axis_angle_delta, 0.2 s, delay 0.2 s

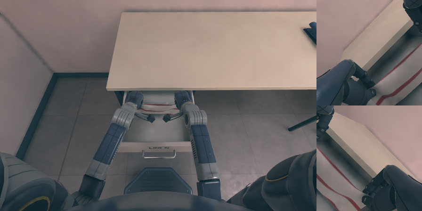R 492 -100 791, 31 0 -95, 93 19 30, 0, tips 16 34 123, 21 48 125, 4 47 126, -13 47 122, -28 49 109. L 491 97 790, 31 0 -95, -93 19 -30, 0, tips 16 -37 124, 21 -52 126, 9 -52 126, -13 -47 122, -28 -49 109. Base. Head 0 60. Camera 99 1 1450, 50 0 -87, 0 -100 0

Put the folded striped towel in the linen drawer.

right position: -2.7 0.0 -2.7; rotation: 0.03 0.91 0.41 0.8; thumb: 0.4 3.7 -2.0; index: -0.3 -2.3 -1.2; middle: 0.2 -1.2 -0.7; ring: 0.0 0.0 0.0
left position: -2.6 0.0 -2.6; rotation: 0.06 0.99 -0.08 0.6; thumb: 0.6 -4.0 -2.2; index: -0.3 2.2 -1.1; middle: -0.4 1.4 -0.7; ring: 0.0 0.0 0.0; little: 0.0 0.0 0.0
